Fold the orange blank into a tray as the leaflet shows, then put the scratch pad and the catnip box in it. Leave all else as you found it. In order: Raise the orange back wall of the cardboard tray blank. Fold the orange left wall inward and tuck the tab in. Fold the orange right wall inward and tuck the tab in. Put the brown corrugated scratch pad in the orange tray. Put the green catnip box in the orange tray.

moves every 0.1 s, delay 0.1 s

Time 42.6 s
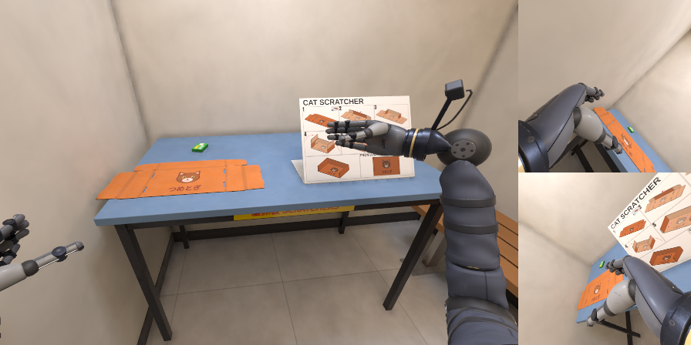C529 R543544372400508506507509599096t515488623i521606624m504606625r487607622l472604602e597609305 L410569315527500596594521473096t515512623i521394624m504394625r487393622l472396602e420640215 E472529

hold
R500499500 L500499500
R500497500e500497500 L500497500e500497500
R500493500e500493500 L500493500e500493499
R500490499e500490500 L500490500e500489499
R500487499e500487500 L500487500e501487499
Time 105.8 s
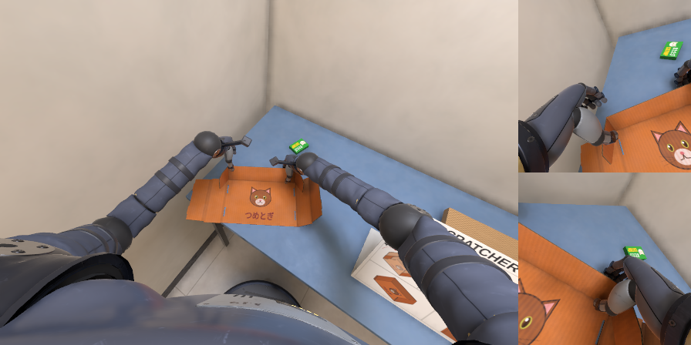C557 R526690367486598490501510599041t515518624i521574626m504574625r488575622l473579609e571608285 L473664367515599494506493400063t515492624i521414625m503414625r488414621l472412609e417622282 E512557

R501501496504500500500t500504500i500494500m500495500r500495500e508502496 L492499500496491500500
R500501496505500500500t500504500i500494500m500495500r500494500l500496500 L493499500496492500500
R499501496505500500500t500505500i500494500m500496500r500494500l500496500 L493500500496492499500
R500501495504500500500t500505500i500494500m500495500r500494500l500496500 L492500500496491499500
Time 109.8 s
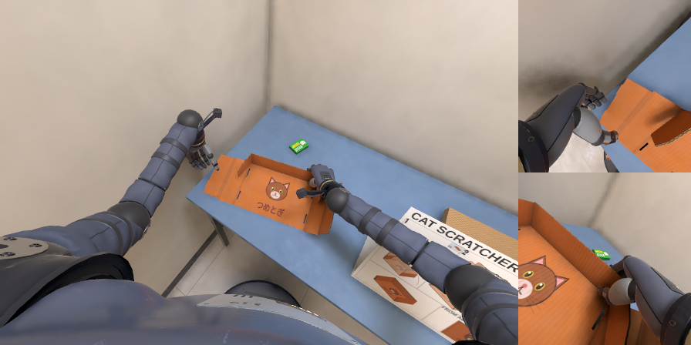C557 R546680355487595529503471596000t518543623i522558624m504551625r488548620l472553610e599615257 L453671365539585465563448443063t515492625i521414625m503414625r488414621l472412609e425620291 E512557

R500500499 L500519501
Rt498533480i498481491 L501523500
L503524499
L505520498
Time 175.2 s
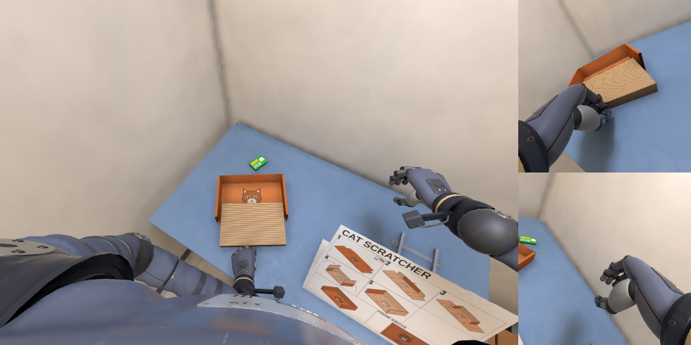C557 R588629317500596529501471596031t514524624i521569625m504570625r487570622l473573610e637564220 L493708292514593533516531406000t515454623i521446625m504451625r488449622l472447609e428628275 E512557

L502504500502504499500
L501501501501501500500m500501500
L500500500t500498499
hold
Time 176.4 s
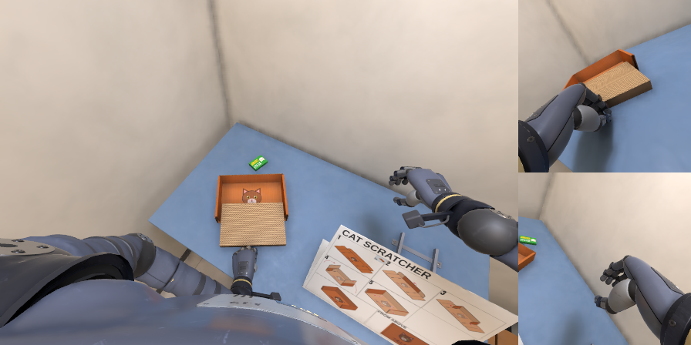C557 R588629317500596529501471596031t514524624i521569625m504570625r487570622l473573610e637564220 L494710292517591537509536407000t515456624i521446625m504450625r488449622l472447609e428628275 E512557

L500500529e500494516
L500500530e499494515
L500500530e499494513
L500499530e500494513
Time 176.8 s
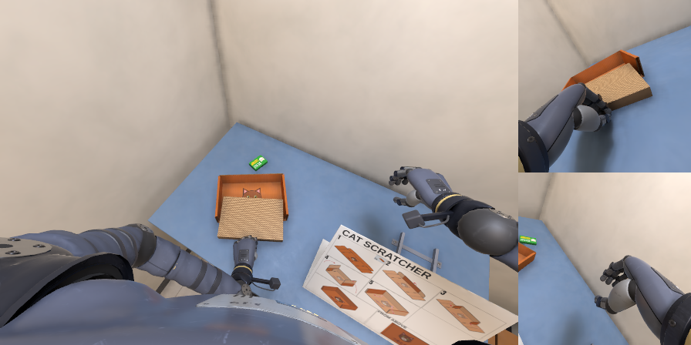C557 R588629317500596529501471596031t514524624i521569625m504570625r487570622l473573610e637564220 L494710303517591537509536407000t515456624i521446625m504450625r488449622l472447609e428626281 E512557

L501499529e501494512
L501500529e501494512
L500500529e502494511
L500500528e502494511
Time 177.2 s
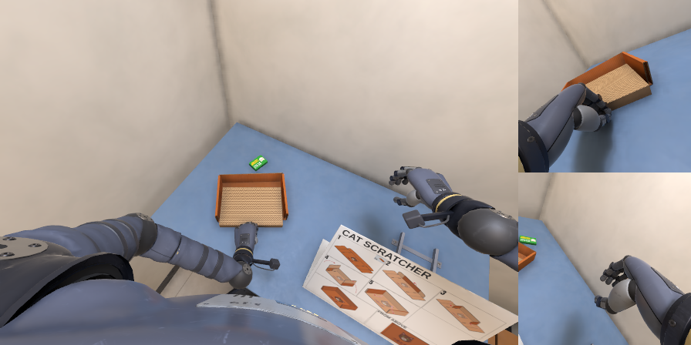C557 R588629317500596529501471596031t514524624i521569625m504570625r487570622l473573610e637564220 L494710316517591537509536407000t515456624i521446625m504450625r488449622l472447609e429624286 E512557

L500500524
L501498517
L501493500
L500485484
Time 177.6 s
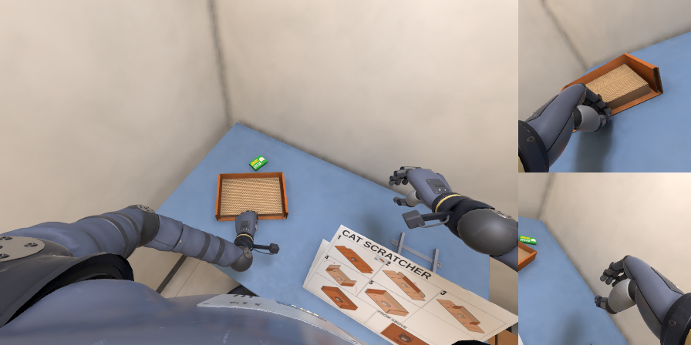C557 R588629317500596529501471596031t514524624i521569625m504570625r487570622l473573610e637564220 L495710326517591537509536407000t515456624i521446625m504450625r488449622l472447609e429622290 E512557

L500471477
L500459479e481491505
L500457486e484489509
L500463493e487490509
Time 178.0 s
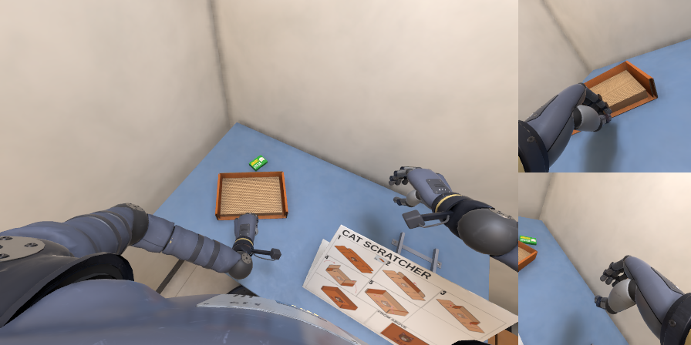C557 R588629317500596529501471596031t514524624i521569625m504570625r487570622l473573610e637564220 L495698319517591537509536407000t515456624i521446625m504450625r488449622l472447609e423620291 E512557

L501478499
L500492500
L500499500
hold
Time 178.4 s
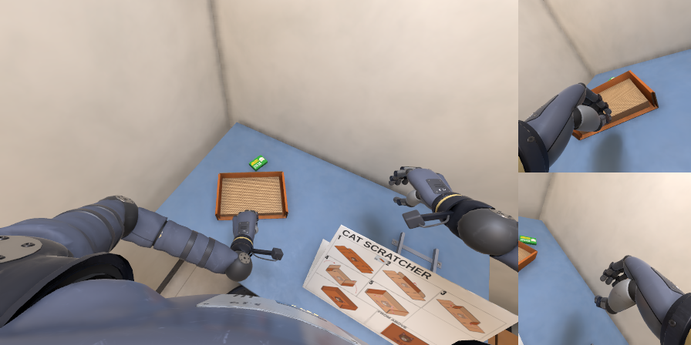C557 R588629317500596529501471596031t514524624i521569625m504570625r487570622l473573610e637564220 L495688317517591537509536407000t515456624i521446625m504450625r488449622l472447609e419617293 E512557

Lm500500499r500499500
L497500504499501501500t500510503i500490503m499488503r499488503l497489502
L495500509499501502500t499534504i501470504m499468504r498468504l496471502
L492500513498502503500t500550500i500461501m500451500r500456501l499459497
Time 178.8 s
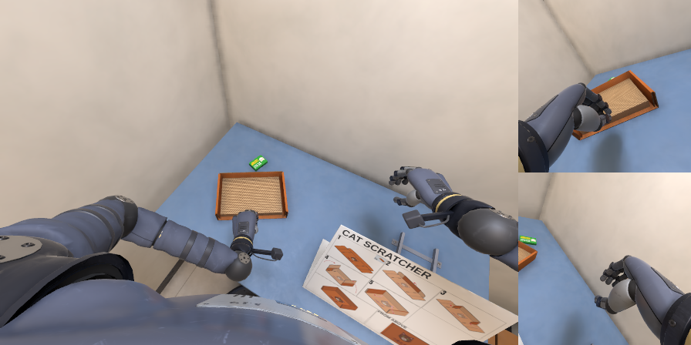C557 R588629317500596529501471596031t514524624i521569625m504570625r487570622l473573610e637564220 L494688317517592536509535407000t515457624i521444626m504448626r488446622l472445610e419616293 E512557

L490500514498502504500t500542497i500463497l501468494
L488499517498503504500l503479493
L487499519497503505500m500492498r500489497l503491496
L487500520497503506500r500493498l501493496e492485512
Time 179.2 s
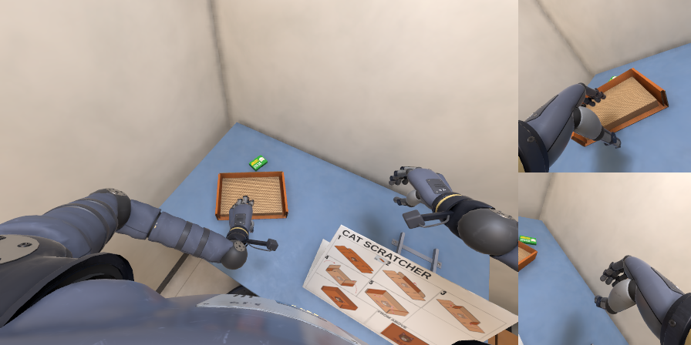C557 R588629317500596529501471596031t514524624i521569625m504570625r487570622l473573610e637564220 L490688323513593534504533406091t515506625i521400626m504400626r487404624l471405607e415613296 E512557

L486499521497503506500l500496498
L486499521497504506500
L486500521497504506500
L486500521497504506500
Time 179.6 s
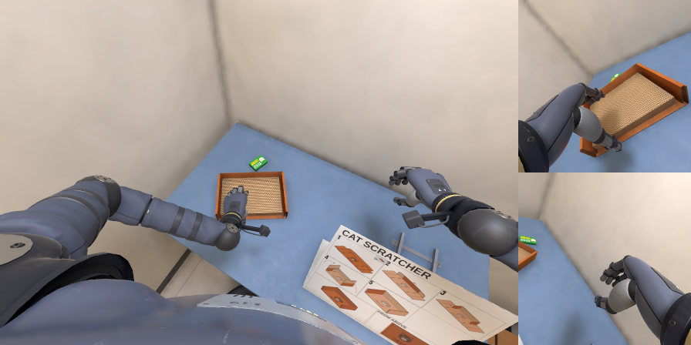C557 R588629317500596529501471596031t514524624i521569625m504570625r487570622l473573610e637564220 L484688332506596528496529404096t515509624i521398626m504397625r487397622l472398603e411607300 E512557

L485499521498503506500
L486500520498503506500e495486510
L486500521498504506500
L486500521498504506500
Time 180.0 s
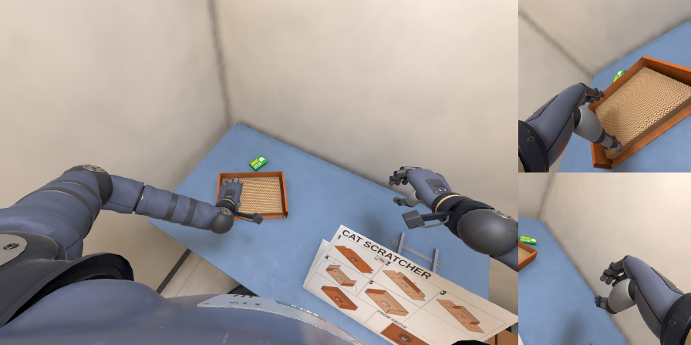C557 R588629317500596529501471596031t514524624i521569625m504570625r487570622l473573610e637564220 L478688340500597525490525404096t515509624i521398626m504397625r487397622l472398604e409601304 E512557

L486500521498504507500
L486500520498504507500
L486500521498504506500
L486501520499504506500
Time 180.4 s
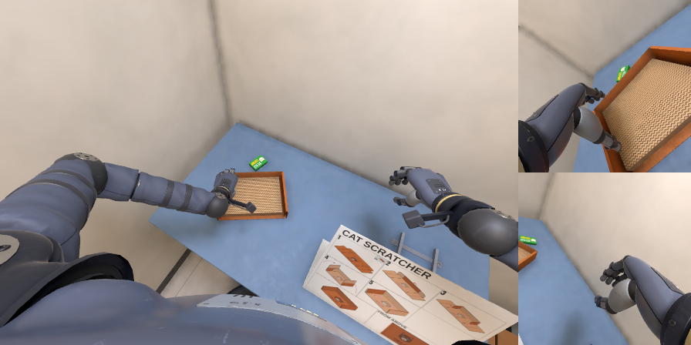C557 R588629317500596529501471596031t514524624i521569625m504570625r487570622l473573610e637564220 L472688349492597522481521404096t515509624i521398626m504397625r487397622l472398604e407596307 E512557

L486501521499504507500
L487500521499505507500e502489509
L487500520499505507500
L487500520499504507500
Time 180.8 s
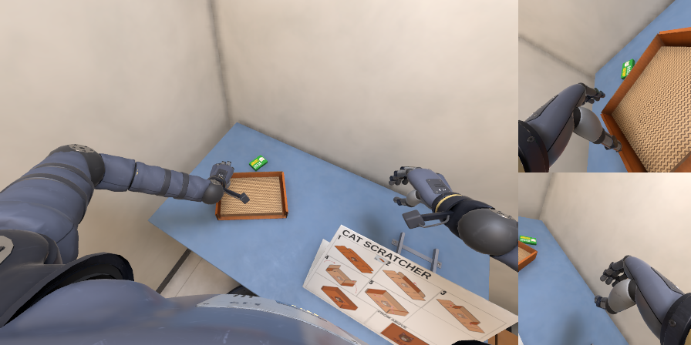C557 R588629317500596529501471596031t514524624i521569625m504570625r487570622l473573610e637564220 L466688358484596521474516405096t515509624i521398626m504397625r487397622l472398604e407592310 E512557

L486501520499504507500
L486501520499505506500
L486501520500505506500
L486501520500505507500
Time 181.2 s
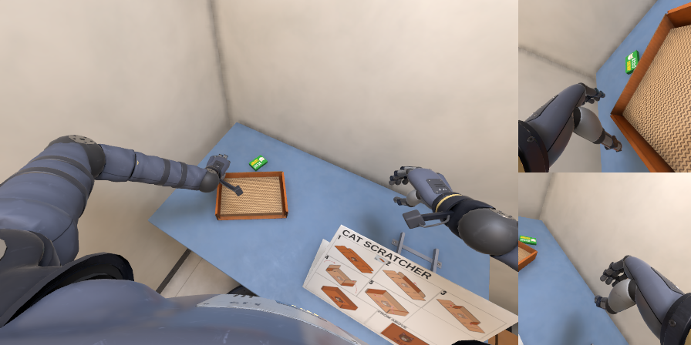C557 R588629317500596529501471596031t514524624i521569625m504570625r487570622l473573610e637564220 L459689366475595521466511407096t515509624i521398626m504397625r487397622l472398604e408589312 E512557

L487501519500504507500e507494507
L488500518500504506500
L489501516500504505500
L491500513500503504500
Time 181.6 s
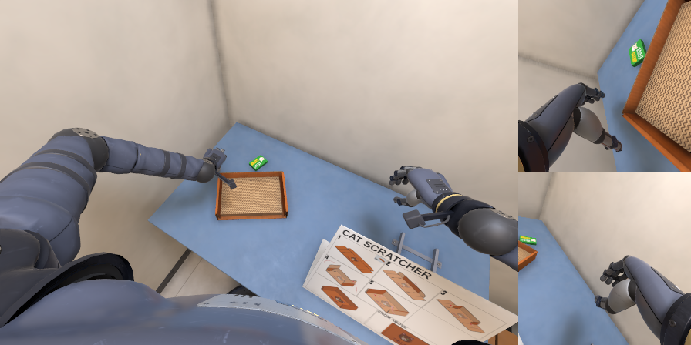C557 R588629317500596529501471596031t514524624i521569625m504570625r487570622l473573610e637564220 L452689376467592523458507410096t515509624i521398626m504397625r487397622l472398604e411587315 E512557

L493500510500503504500
L494500508500502503500
L494501507500502502500
L497500505
